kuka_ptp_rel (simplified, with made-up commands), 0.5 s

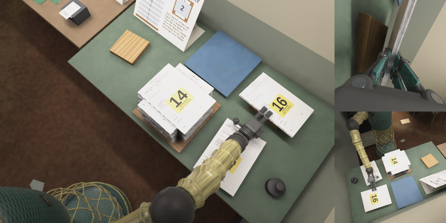R joints 115 20 5 73 -16 35 88, 1105 -433 106, 97 -6 -22, 22 -2 98, 11. Torso joints 617. Base. Camera 568 -405 1160, 22 28 -93, 67 -74 -7

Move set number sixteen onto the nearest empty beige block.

PTP_REL {A1 -0.62, A2 -0.57, A3 -0.28, A4 -1.39, A5 0.38, A6 -6.83, A7 0.46}
GRIP(22.8)
